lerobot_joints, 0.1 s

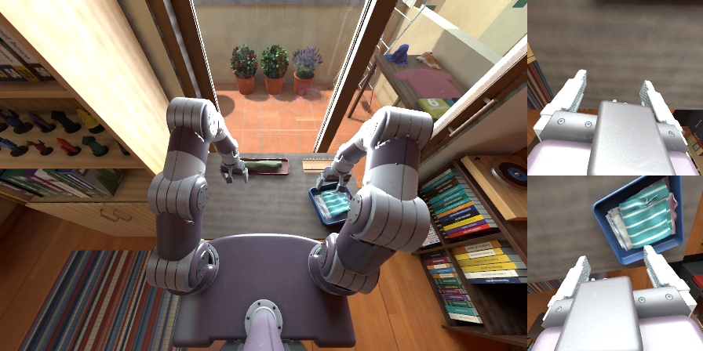R joints 17 20 41 94 -1 25 -17, 400 -297 199, -1 -1 -100, 1 -100 1, 90. L joints -8 46 6 105 0 21 -2, 456 133 173, 1 0 -100, -18 -98 0, 90. Torso joints 833. Base. Head 0 57. Camera 13 -1 895, 54 0 -84, 0 -100 0
{"right_j1.pos": 17.4, "right_j2.pos": 19.8, "right_j3.pos": 40.5, "right_j4.pos": 94.5, "right_j5.pos": -0.9, "right_j6.pos": 25.3, "right_j7.pos": -17.0, "right_grip.pos": 96, "left_j1.pos": -8.0, "left_j2.pos": 46.3, "left_j3.pos": 6.2, "left_j4.pos": 105.4, "left_j5.pos": 0.0, "left_j6.pos": 21.4, "left_j7.pos": -2.4, "left_grip.pos": 96, "t1.pos": 832.5, "forward.pos": 0.0, "left.pos": 0.0, "turn_left.pos": 0.0, "pan.pos": 0.0, "tilt.pos": 57.4}

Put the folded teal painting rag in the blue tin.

{"right_j1.pos": 12.9, "right_j2.pos": 18.1, "right_j3.pos": 40.3, "right_j4.pos": 95.9, "right_j5.pos": 0.2, "right_j6.pos": 26.0, "right_j7.pos": -14.5, "right_grip.pos": 96, "left_j1.pos": -7.3, "left_j2.pos": 43.6, "left_j3.pos": 6.1, "left_j4.pos": 107.4, "left_j5.pos": -0.1, "left_j6.pos": 22.3, "left_j7.pos": -4.0, "left_grip.pos": 96, "t1.pos": 832.5, "forward.pos": 0.0, "left.pos": -0.1, "turn_left.pos": 0.0, "pan.pos": -0.1, "tilt.pos": 57.4}
